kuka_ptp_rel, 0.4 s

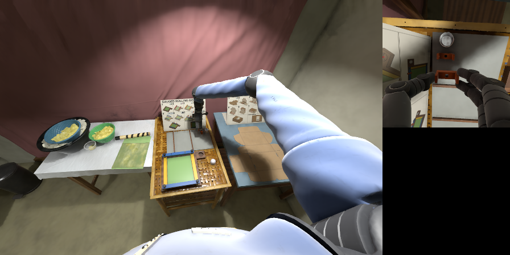R joints 86 20 -120 62 -59 10 -43, 941 -201 101, 1 0 -100, -100 1 -1, 44, tips 0 -34 176, 15 33 178, -15 32 178. Torso joints 872. Base. Camera 140 -18 935, 69 -11 -72, -16 -99 0

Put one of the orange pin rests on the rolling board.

PTP_REL {A1 1.73, A2 0.62, A3 1.61, A4 11.04, A5 -1.35, A6 -4.58, A7 8.63}
GRIP(29.3)
SET_base({forward 0.0, left 0.1, turn_left 0.04})
